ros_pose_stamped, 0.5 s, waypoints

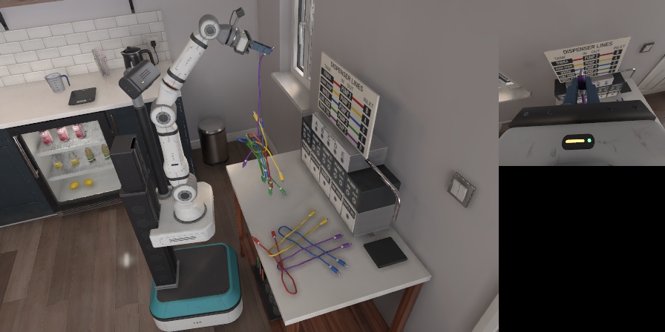R 464 18 1517, 89 4 -46, 3 -100 -1, 15. Base. Camera 279 -1244 1997, 6 78 -63, 99 -12 -6
pose: {position: {x: 0.4640, y: 0.0177, z: 1.5172}, orientation: {x: -0.853, y: -0.012, z: -0.521, w: 0.014}}
gripper: {position: 0.0147}
base: {forward: 0.0000, left: 0.0000, turn_left: 0.000}

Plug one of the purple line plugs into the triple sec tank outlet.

pose: {position: {x: 0.4690, y: 0.0209, z: 1.5219}, orientation: {x: -0.850, y: -0.014, z: -0.527, w: 0.015}}
gripper: {position: 0.0000}
